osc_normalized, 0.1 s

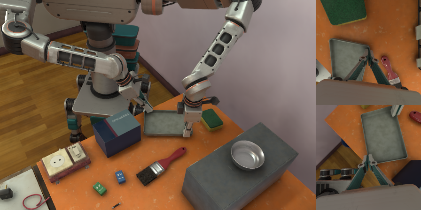R 377 291 34, -6 50 -86, 99 12 0, 2. L 485 460 31, 0 0 -100, 99 12 0, 2. Camera 1149 388 874, -69 -5 -72, -11 99 4

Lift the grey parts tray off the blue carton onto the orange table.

[0.000, -0.001, -0.002, 0.000, 0.000, 0.000, 1.00, 0.001, -0.001, -0.003, 0.000, 0.000, 0.000, 1.00]
